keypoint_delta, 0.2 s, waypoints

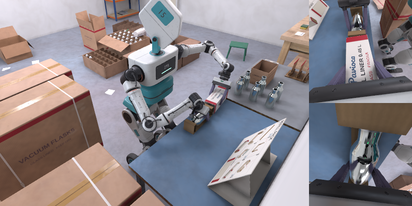R 306 952 1062, 33 86 38, -75 0 66, 74. L 417 930 1200, -37 79 -49, -80 0 61, 80. Base. Camera 968, -1 61 79, 100 2 0

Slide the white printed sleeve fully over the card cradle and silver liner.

R500500500492501507508500493 L500500500505499497496499503 B500500500
